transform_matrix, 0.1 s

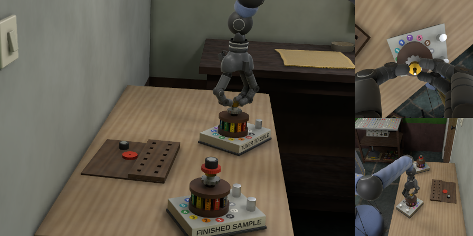R 647 -193 134, 0 0 -100, -82 -57 0, 16, tips 0 -20 158, 15 19 160, -15 18 160. Base. Camera 789 1602 718, 2 -94 -33, -100 -3 4
matrix: 0.574 -0.819 0.000 0.647 -0.819 -0.574 -0.001 -0.193 0.001 0.001 -1.000 0.134; gripper: 0.016; thumb: 0.000 -0.020 0.158; index: 0.015 0.019 0.160; middle: -0.015 0.018 0.160
base: 0.000 0.000 0.000

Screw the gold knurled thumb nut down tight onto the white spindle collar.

matrix: 0.196 -0.981 -0.002 0.648 -0.981 -0.196 0.000 -0.194 -0.001 0.002 -1.000 0.134; gripper: 0.002; thumb: 0.000 -0.014 0.155; index: 0.015 0.013 0.157; middle: -0.015 0.012 0.156
